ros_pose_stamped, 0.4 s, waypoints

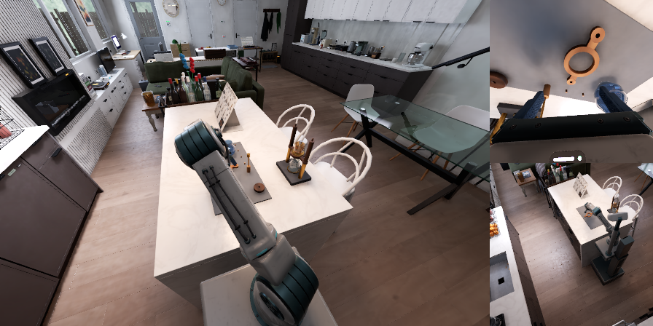R 692 -9 113, 20 -40 -90, 89 45 0, 109. Base. Head -19 42. Camera 2 123 714, 70 -24 -67, -32 -95 0
pose: {position: {x: 0.6924, y: -0.0091, z: 0.1134}, orientation: {x: 0.512, y: 0.829, z: -0.119, w: 0.194}}
gripper: {position: 0.1088}
base: {forward: 0.0000, left: 0.0000, turn_left: 0.000}
head: {pan: -0.329, tilt: 0.740}

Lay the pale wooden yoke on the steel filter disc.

pose: {position: {x: 0.7143, y: 0.0237, z: 0.0716}, orientation: {x: 0.524, y: 0.821, z: -0.118, w: 0.195}}
